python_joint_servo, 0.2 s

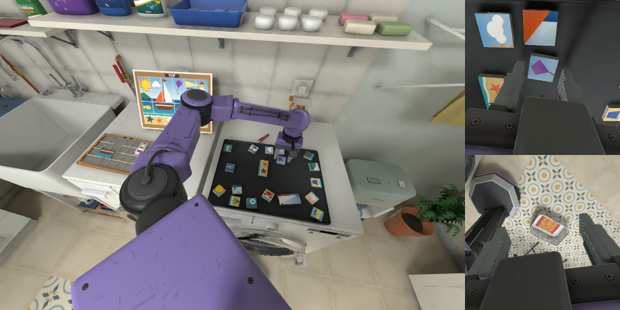R joints 150 -6 -92 82 77 -130 -38, 258 -561 464, 0 0 -100, 0 -100 0, 94. L joints 88 49 82 91 -63 -96 103, 544 248 35, 0 0 -100, 52 -85 0, 48. Torso joints 752. Base. Head 50 52. Camera 98 57 610, 39 47 -79, 77 -64 0
right.servo_j([2.626, -0.109, -1.604, 1.434, 1.342, -2.261, -0.662])
right.gripper.move(0.094)
left.servo_j([1.528, 0.860, 1.423, 1.591, -1.098, -1.671, 1.793])
left.gripper.move(0.048)
torso.move(0.752)
base.move(0.000, 0.000, 0.000)
head.move(0.877, 0.915)

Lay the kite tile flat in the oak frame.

left.servo_j([1.514, 0.856, 1.416, 1.584, -1.118, -1.645, 1.782])
head.move(0.875, 0.915)
